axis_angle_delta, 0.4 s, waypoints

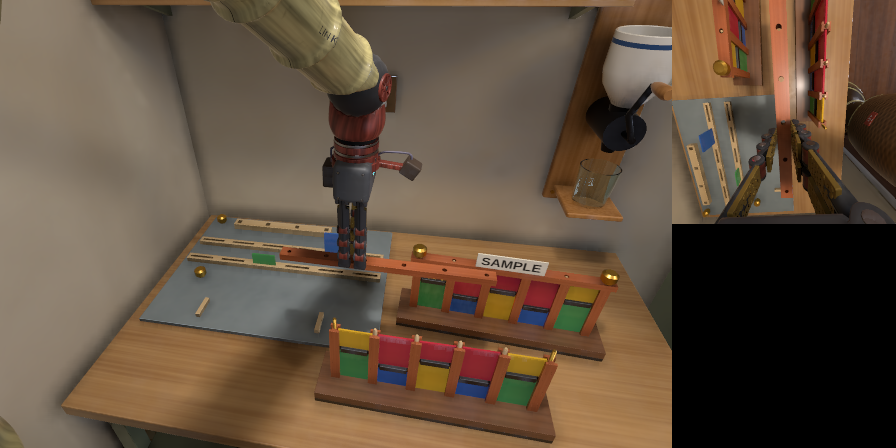R 541 112 1058, -1 1 -100, -87 -49 0, 21. Base. Camera 119 -228 1490, 61 55 -57, 66 -75 -2

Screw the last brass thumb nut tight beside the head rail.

position: -1.0 -10.7 -0.4; rotation: -0.96 -0.27 0.01 0.7; gripper: 1.3
base: 0.1 0.0 0.0
